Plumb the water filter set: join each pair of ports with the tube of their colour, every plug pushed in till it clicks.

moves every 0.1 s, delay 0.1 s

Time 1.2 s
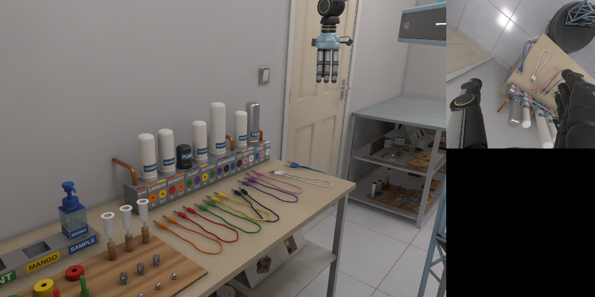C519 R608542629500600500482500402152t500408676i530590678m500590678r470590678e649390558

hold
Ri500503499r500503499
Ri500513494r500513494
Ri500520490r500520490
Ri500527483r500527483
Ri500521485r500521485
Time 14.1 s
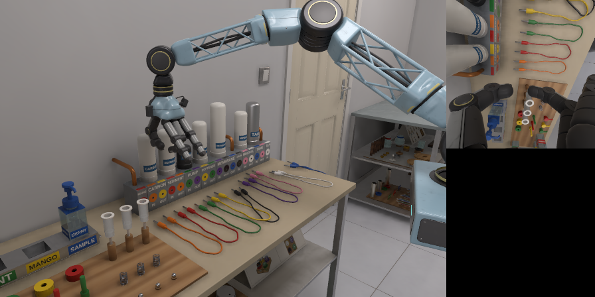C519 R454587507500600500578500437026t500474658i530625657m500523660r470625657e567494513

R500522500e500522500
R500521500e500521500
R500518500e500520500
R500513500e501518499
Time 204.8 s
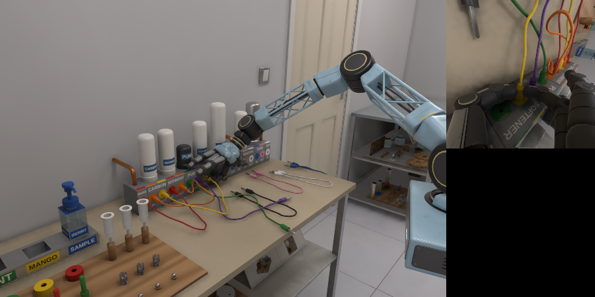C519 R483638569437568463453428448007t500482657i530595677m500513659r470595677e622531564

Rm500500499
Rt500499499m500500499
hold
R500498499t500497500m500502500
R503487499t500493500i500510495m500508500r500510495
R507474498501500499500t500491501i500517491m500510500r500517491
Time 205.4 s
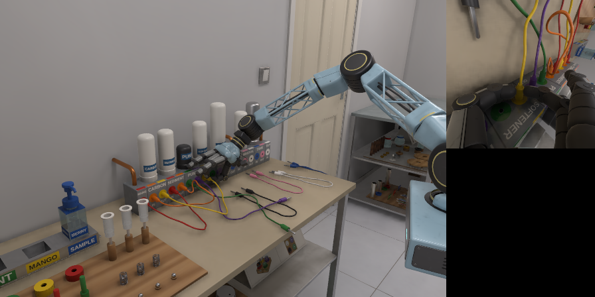C519 R483638568437568463453428449012t500479657i530595677m500515659r470595677e622531564

R517458495504500496500t500492501i500517490m500507500r500517490e517463488
R524454491507501492500t500498501i500512491m500502501r500512491e523454482
R526472487510504487500t500502501i500506495r500506495e510448473
R523496482512507483500i500506495r500506495e489447463
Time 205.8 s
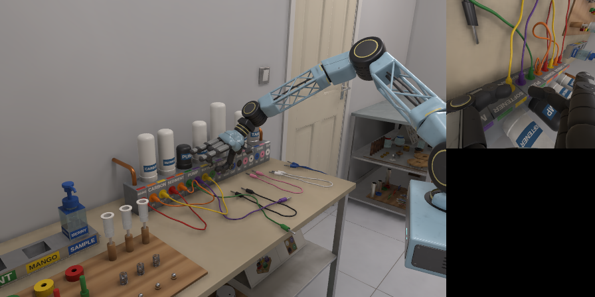C519 R490623567440573468449434445029t500471658i530612667m500524660r470612667e628517559

R519509479513509482500e474449455
R518509480510515484500e469452450
R516507481505520488500t500501500i500507494r500507494e469457449
R514506481503523490500i500507495r500507495e470464451
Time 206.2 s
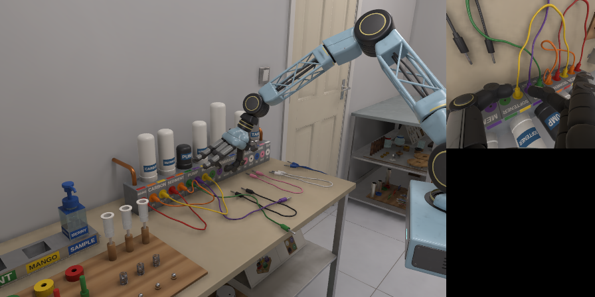C519 R499624559456589488428457446026t500474658i530613667m500523660r470613667e621496542

R513505482502524491500e472471454
R512503483502524493500e475475456
R511502484503524494500i500507494r500507494e476479457
R511501484503523494500e477482459
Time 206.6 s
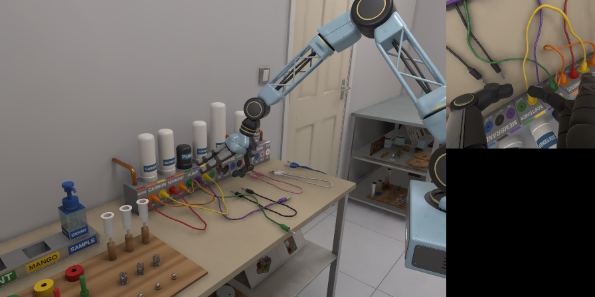C519 R505627552465594504409467473025t500474658i530619662m500523660r470619662e610484524

R510501484503523494500e478486461
R511501484502524495500e480489464
R511500484502524496500i500501499r500501499e483491468
R511500484503524496500e486494474
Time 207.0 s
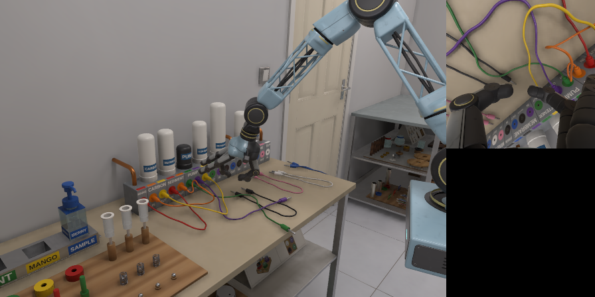C519 R510627546476595517404474506025t500474658i530624658m500523660r470624658e602477508

R511500484503524496500e485496475
R512502482502527497500e483496471
R514502480502530498500e483496468
R515501478502532499500
